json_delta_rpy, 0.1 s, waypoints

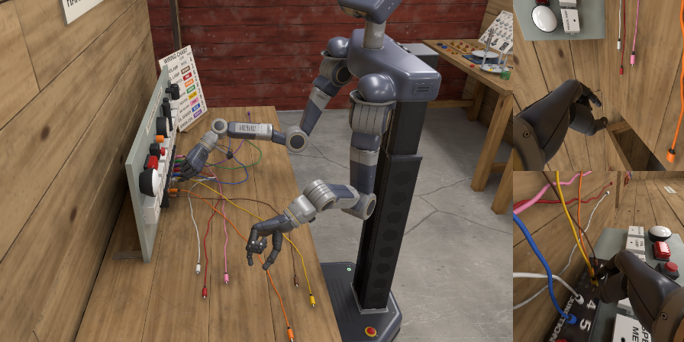R 678 -54 902, 77 0 -64, -1 100 0, 2, tips 16 34 124, 16 58 126, 7 44 64, -11 43 56, -22 41 52. L 421 488 971, 32 69 -65, -91 42 0, 13, tips 15 -27 124, 15 -67 125, 7 -44 74, -10 -40 66, -21 -39 60. Base. Camera 473 1276 1733, -5 -85 -52, -100 6 0

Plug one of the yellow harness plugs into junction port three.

{"right": {"position": {"x": 5.0, "y": -0.4, "z": -10.1}, "rotation": {"roll": 0.0, "pitch": 0.0, "yaw": -0.4}, "grip": 0.00, "thumb": {"thumb_x": 1.1, "thumb_y": 7.1, "thumb_z": -2.0}, "index": {"index_x": 0.9, "index_y": -8.0, "index_z": -2.4}, "middle": {"middle_x": 0.0, "middle_y": -0.1, "middle_z": 0.2}, "ring": {"ring_x": 0.8, "ring_y": -0.9, "ring_z": 0.4}, "little": {"little_x": 0.6, "little_y": -0.1, "little_z": 0.4}}, "left": {"position": {"x": -0.2, "y": -0.3, "z": 0.3}, "rotation": {"roll": 0.3, "pitch": -0.1, "yaw": -0.4}, "thumb": {"thumb_x": -0.3, "thumb_y": 1.0, "thumb_z": -0.2}, "index": {"index_x": -0.2, "index_y": -0.2, "index_z": 0.0}, "middle": {"middle_x": 0.0, "middle_y": 0.0, "middle_z": -0.5}, "ring": {"ring_x": -0.1, "ring_y": -0.1, "ring_z": -0.6}, "little": {"little_x": 0.7, "little_y": -0.1, "little_z": -0.4}}, "base": {"forward": 0.4, "left": -0.2, "turn_left": 0.0}}
